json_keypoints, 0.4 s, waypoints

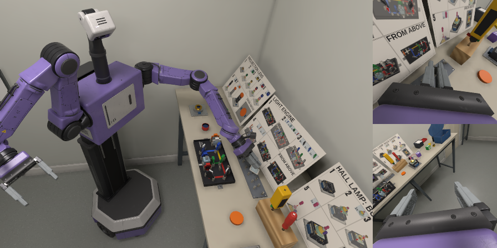R 245 -473 326, 87 2 -50, -4 -99 -11, 94. L 775 193 108, 84 -11 -53, -13 -99 0, 11. Base. Camera 817 -581 1000, -36 63 -69, 85 53 5
{"right": {"points": [141.2, -475.8, 385.5, 247.4, -416.7, 331.9, 242.9, -529.9, 319.4]}, "left": {"points": [674.5, 206.3, 171.5, 773.3, 177.3, 107.9, 777.4, 207.8, 107.8]}, "base": [0.0, 0.0, 0.000]}

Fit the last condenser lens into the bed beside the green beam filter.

{"right": {"points": [140.7, -476.2, 385.3, 246.9, -417.1, 331.8, 242.5, -530.3, 319.2]}, "left": {"points": [626.4, 161.8, 209.1, 728.4, 168.0, 145.3, 725.2, 187.7, 145.3]}, "base": [-0.1, 0.0, 0.000]}
